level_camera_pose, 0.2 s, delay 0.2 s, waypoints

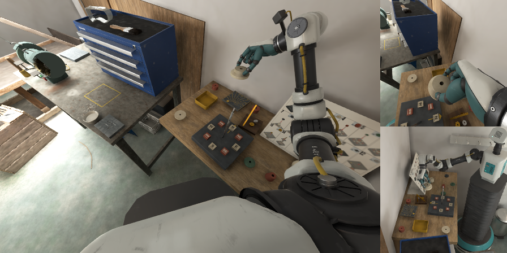R 221 323 524, -49 85 -18, -22 9 97, 30, tips 15 16 124, 15 77 125, 7 45 63, -10 42 56, -22 41 51. Base. Camera 679, 0 82 57, 100 0 0
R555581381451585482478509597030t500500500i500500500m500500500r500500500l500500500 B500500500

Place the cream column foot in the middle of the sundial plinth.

R554585357466587464430502571016t502524495i502476495l501499501
